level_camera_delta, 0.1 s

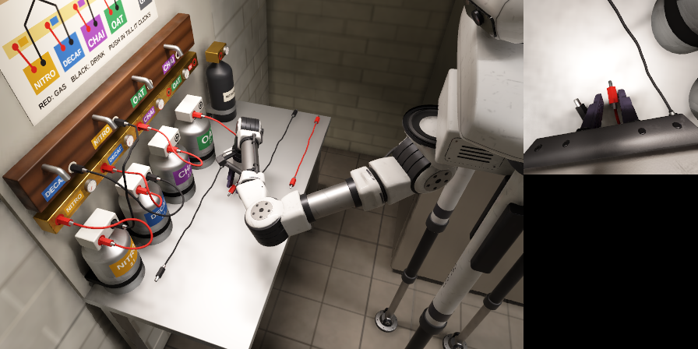R -125 960 856, -26 95 -17, -79 -11 60, 28. Base. Camera 987, -3 73 69, 100 4 0

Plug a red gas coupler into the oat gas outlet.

R500500500500500500472 B500500500
